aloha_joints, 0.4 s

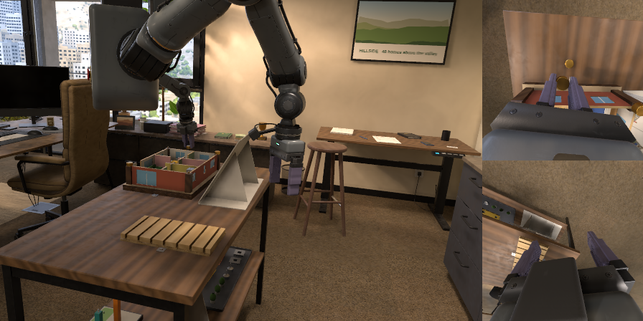R joints -33 127 9 125 -49 9 143, 367 -388 244, 0 0 -100, 0 -100 0, 94. L joints 40 90 -69 91 -51 -12 -44, 367 646 121, 17 18 -97, 72 -69 0, 26. Torso joints 530. Base. Camera -89 -1214 544, 36 90 -25, 93 -36 5
[0.698, 1.566, -1.199, 1.591, -0.896, -0.201, -0.762, 0.27, -0.583, 2.212, 0.156, 2.185, -0.856, 0.156, 2.488, 1.00, 0.530, 0.000, 0.000, 0.000]

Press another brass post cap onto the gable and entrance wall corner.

[0.696, 1.782, -1.272, 1.807, -0.905, -0.200, -0.349, 0.00, -0.580, 2.213, 0.157, 2.186, -0.858, 0.157, 2.489, 1.00, 0.529, 0.000, 0.000, 0.000]
